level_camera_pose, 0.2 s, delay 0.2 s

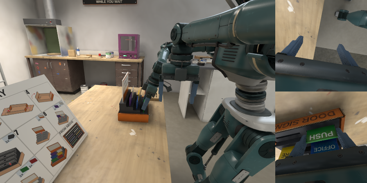R 42 325 668, -34 94 2, -7 0 -100, 79. L 138 192 442, 1 100 0, 99 -1 -15, 94. Base. Camera 399, 1 36 93, 100 -2 0
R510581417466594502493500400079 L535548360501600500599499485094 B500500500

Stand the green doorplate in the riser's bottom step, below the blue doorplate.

R510583417467594503493501400093 L534548360501600500599499485094
